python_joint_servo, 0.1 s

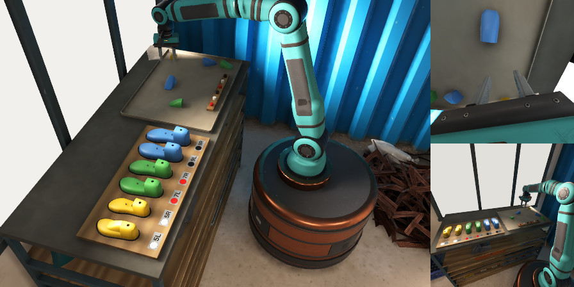R joints 6 14 92 0 73 60, 787 -73 85, 0 1 -100, 91 40 0, 48. Camera 61 1299 1025, 24 -68 -70, -94 -34 1
arm.servo_j([0.102, 0.246, 1.614, 0.008, 1.280, 1.049])
arm.gripper.move(0.048)

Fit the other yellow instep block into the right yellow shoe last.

arm.servo_j([0.204, 0.305, 1.543, 0.001, 1.288, 1.029])
